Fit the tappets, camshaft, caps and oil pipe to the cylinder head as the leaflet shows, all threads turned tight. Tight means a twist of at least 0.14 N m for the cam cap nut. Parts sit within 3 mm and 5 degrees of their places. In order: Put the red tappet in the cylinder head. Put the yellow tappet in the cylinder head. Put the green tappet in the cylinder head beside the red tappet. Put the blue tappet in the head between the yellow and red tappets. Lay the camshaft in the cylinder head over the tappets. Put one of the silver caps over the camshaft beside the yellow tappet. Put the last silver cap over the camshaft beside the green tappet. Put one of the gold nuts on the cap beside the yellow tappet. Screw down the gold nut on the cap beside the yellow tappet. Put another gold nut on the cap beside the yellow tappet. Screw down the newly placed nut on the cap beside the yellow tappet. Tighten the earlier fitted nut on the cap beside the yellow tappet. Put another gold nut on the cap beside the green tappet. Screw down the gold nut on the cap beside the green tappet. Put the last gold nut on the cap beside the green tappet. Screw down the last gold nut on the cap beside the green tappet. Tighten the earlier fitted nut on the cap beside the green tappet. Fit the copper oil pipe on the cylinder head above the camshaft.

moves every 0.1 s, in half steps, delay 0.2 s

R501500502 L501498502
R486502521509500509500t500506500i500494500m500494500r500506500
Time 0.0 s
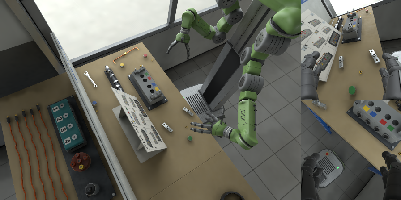C562 R557730463484589457404497528126t518426647i518574647m482574647r482426647e630717500 L579729337435551556575535555126t518574647i518426647m482426647r482574647e640688376

R461508546522500522500t500512500i500489500m500489500r500511500
R438506573537502533500t500511500i500489500m500489500r500511500
R426500588545502540500t500509499i500490499m500490499r500511499
R419484603554500545500t500506500i500489500m500489500r500511500
R416468613562500548500t500505500i500489500m500489500r500511500
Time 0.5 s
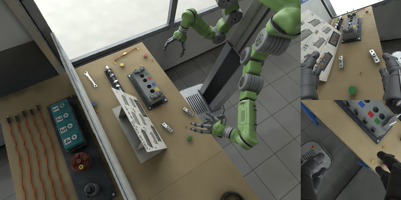C562 R547731474469591473406476526109t518438647i518562647m482562647r482438647e629718500 L579729337435551556575535556126t518574647i518426647m482426647r482574647e640688376

R416446618570498550500t500506500i500488500m500488500r500512500
R420426618574498550500t500507500i500489500m500489500r500511500
R428402612580498549500t500508500i500496500m500496500r500504500
R437382603585496549500t500508500i500496500m500496500r500504500e504500504
R449364586588496548500t500508500e509496504
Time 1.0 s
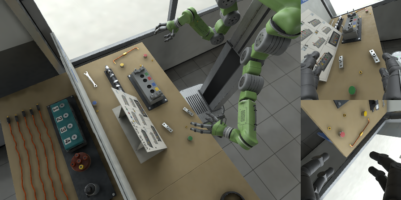C562 R524718503433572519426433496082t518448647i518546647m482546647r482454647e627720499 L579729337435551556575535556126t518574647i518426647m482426647r482574647e640688376

R462354568589496545500t500503500i500488499m500488499r500512499e508498503
R475348544589494540500t500499500i500498500m500498500r500501500e504504503
R487348522590494538500t500499500i500499500m500499500r500501500e508498503
R496354497588496534500t500502500i500504500m500504500r500496500e509496504
R503366479585496532500e506498504
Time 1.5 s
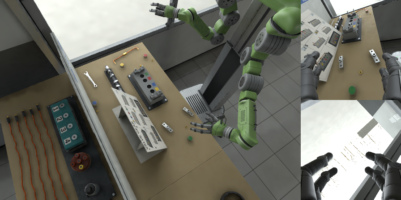C562 R513681521414513549455435439069t518454647i518539647m482539647r482461647e627720499 L579729337435551556575535556126t518574647i518426647m482426647r482574647e640688376

R508382462579496528500i500502500m500502500r500498500e501502502
R512398452574496523500e500504500
R512418447565496519500e500502500
R513434449557498516500e500502500
R511456463539498512500e500500500
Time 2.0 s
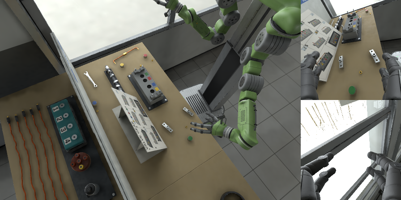C562 R514649513415461536468482407070t518457647i518543647m482543647r482457647e628720500 L579729337435551556575535556126t518574647i518426647m482426647r482574647e640688376

R507480483519498506500e500500500
Re500500500
hold
hold
hold
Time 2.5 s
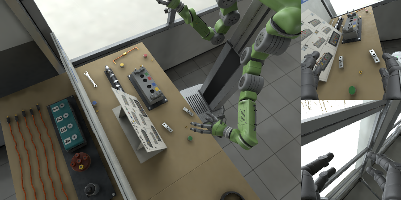C562 R515642506418448525470502405070t518457647i518543647m482543647r482457647e628720500 L579729337435551556575535556126t518574647i518426647m482426647r482574647e640688376

hold
R503500505
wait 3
R501498502
R504492498507502501500
R508482489522506505500
R515470472542510508500
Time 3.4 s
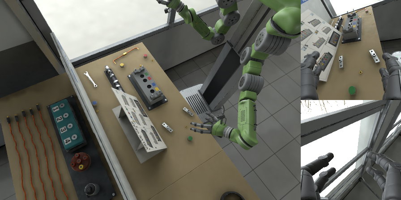C562 R515642506418448525470502405070t518457647i518543647m482543647r482457647e628720499 L579729337435551556575535556126t518574647i518426647m482426647r482574647e640688376

R521460452561516510500e504494500 Le500502500
R521460429581520511500
R519472408598524509500
R512494394612526509500
R503520385622528507500e504496498 Le500502500
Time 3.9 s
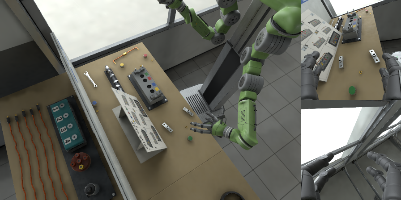C562 R519634496424435508459538417070t518457647i518543647m482543647r482457647e629719500 L579728337435551556575535555126t518574647i518426647m482426647r482574647e640688376

R491554388626528502500
R479586403626528498500
R472608427623526495500
R471616456614524490500
R473616482598520487500e497500499
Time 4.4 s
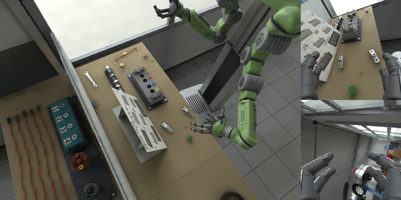C562 R519643467423449462444583502070t518457647i518543647m482543647r482457647e630717500 L579729337435551556575535556126t518574647i518426647m482426647r482574647e640688376

R479600502581516487500
R486578512561512488500
R493550513540508491500
R498526510520504495500
hold
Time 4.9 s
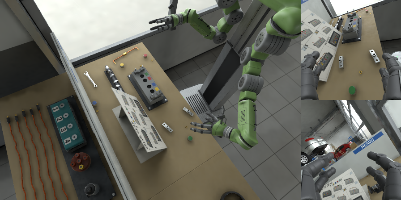C562 R512670461413493452457556571070t518457647i518543647m482543647r482457647e630717500 L579728337435551556575535556126t518574647i518426647m482426647r482574647e640689376

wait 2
R501498502
hold
R501496502
hold
R501498502
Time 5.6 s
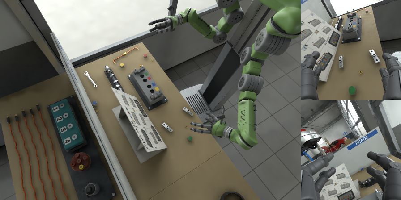C562 R511674462412500453459551576070t518457647i518543647m482543647r482457647e631716500 L579729337435551556575535556126t518574647i518426647m482426647r482574647e640689376

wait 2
R487514504505500497500t500503500i500497500m500497500r500503500
R470530508513498496500t500509500i500491500m500491500r500509500
R453550514521494492500t500512500i500489500m500488500r500511500
R444564517527492491500t500507499i500490499m500490499r500510499
R440576523532490488500t500501500i500499500m500499500r500501500
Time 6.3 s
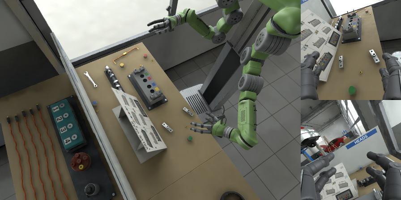C562 R509677462412503452459548578064t518460647i518540647m482540647r482460647e627717499 L579729337435551556575535556126t518574647i518426647m482426647r482574647e640689376

R442584527534486488500t500502500i500497500m500497500r500503500
R450588534536484487500t500512498i500485497m500485497r500515497
R459590538536482487500t500502500i500498500m500498500r500502500
R470592544535480485500t500499500
R479594548533478486500
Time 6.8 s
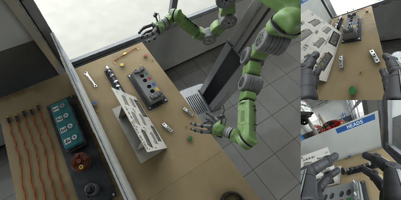C562 R494697467419525447454529584043t518470646i518529646m482529646r482471646e612719497 L579729337435551556575535556126t518574647i518426647m482426647r482574647e640689376

R490592552534478488500
R502590553532476488500
R512588556530474488500
R523588560526472489500
R530584561523474488500
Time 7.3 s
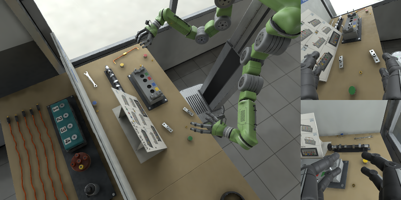C562 R489722479434550444440510579045t518469646i518530646m482530646r482470646e601719499 L579729337435551556575535556126t518574647i518426647m482426647r482574647e640689376

R537580560521474489500
R540572558520474490500
R538566550516478492500
R524554530511486495500
R512542510507492496500
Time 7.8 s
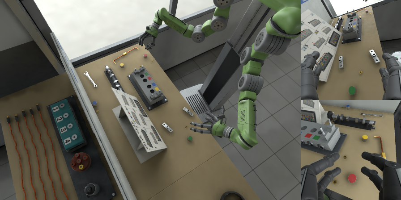C562 R497744495453566442422501563045t518469646i518530646m482530646r482470646e597719503 L579729337435551556575535556126t518574647i518426647m482426647r482574647e640688376

R503524501
hold
hold
hold
R496518493
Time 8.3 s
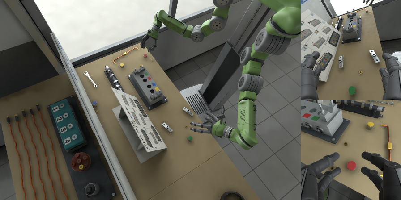C562 R500754498459571442418500557045t518469646i518530646m482530646r482470646e596719504 L579729337435551556575535556126t518574647i518426647m482426647r482574647e640689376

R489540487
R486554485
R488554486
R492544488
R496530491
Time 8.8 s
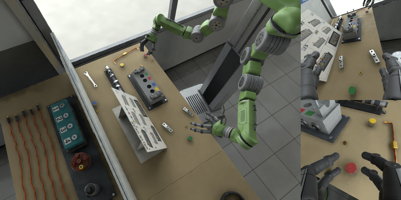C562 R498762496460571442418500557045t518469646i518530646m482530646r482469646e595720504 L579729337435551556575535556126t518574647i518426647m482426647r482574647e640689376

hold
R502504499
hold
hold
R501498502t500502500i500498500m500498500r500502500
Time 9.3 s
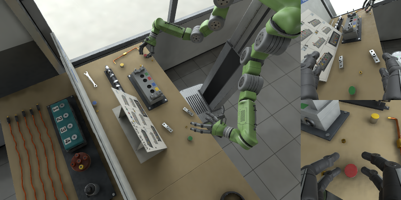C562 R497767494459571442418500557045t518469646i518530646m482530646r482469646e595721503 L579729337435551556575535556126t518574647i518426647m482426647r482574647e640688376

Rt500508500i500492500m500492500r500508500
Rt500506500i500495500m500496500r500505500
Rt500507499i500490498m500490498r500510498
Rt500501500i500499500m500499500r500501500
Rt500504501i500496501m500496501r500504501
Rt500503501i500498501m500502501r500498501
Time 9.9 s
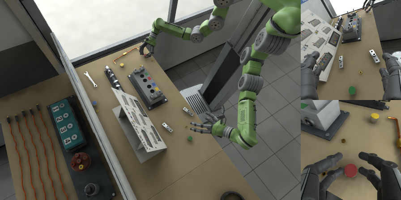C562 R497767494459571442418500558030t518477646i518523646m482523646r482477646e595721503 L579729337435551556575535556126t518574647i518426647m482426647r482574647e640689376

Rt500502499i500497499m500497499r500503499
Rt500511496i500483494m500482494r500518494
Rt500519492i500472488m500470488r500530488
Rt500518493i500475489m500471488r500529488
Rt500492504i500512505m500499501r500501501
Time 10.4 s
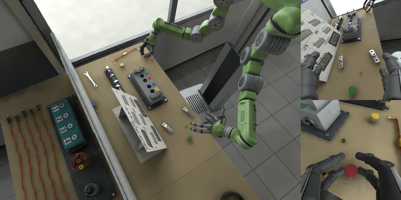C562 R497767494459571442418500558012t518485644i518513644m482520646r482479646e595721503 L579729337435551556575535556126t518574647i518426647m482426647r482574647e640689376

hold
hold
hold
Rm500497500r500503500
Rr500504499
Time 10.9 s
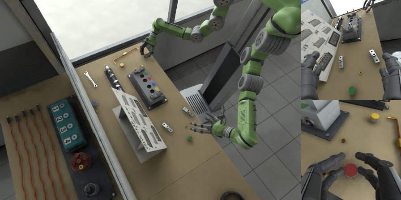C562 R497767494459571442418500558021t518481647i518518646m482522647r482478647e595721503 L579729337435551556575535556126t518574647i518426647m482426647r482574647e640688376

Rm500496499
Rr500504499
R502500499m500495499r500504499
Rm500495499r500505499
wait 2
R500484500m500494498r500506498
R504468498
R516448492500504500500m500493498e518502491
R535436480500506500500m500493498e539506483
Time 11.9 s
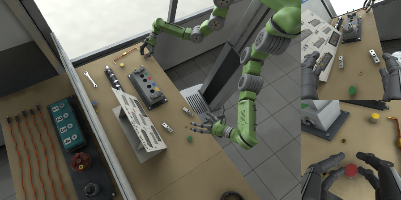C562 R497767494459571442418500557022t518481647i518519647m482521647r482479647e595721503 L579729337435551556575535556126t518574647i518426647m482426647r482574647e640689376

R557432463499510498500r500507498
R571434449499514498500
R572440433502516499500
R561444421502518499500m500492497
R540454406500518500500r500508498
